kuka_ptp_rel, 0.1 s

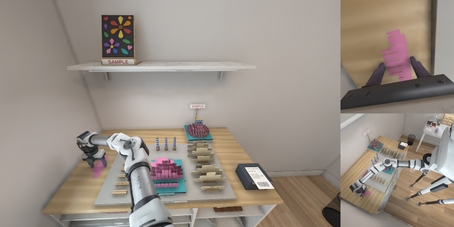R joints -14 90 -106 54 -80 77 67, 748 435 12, 1 0 -100, 2 -100 0, 69. Torso joints 676. Base. Camera 260 -4 654, 87 -3 -49, -4 -100 0

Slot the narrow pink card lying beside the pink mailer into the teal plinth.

PTP_REL {A1 0.04, A2 0.27, A3 0.11, A4 0.15, A5 0.11, A6 0.21, A7 0.07}
GRIP(62.1)
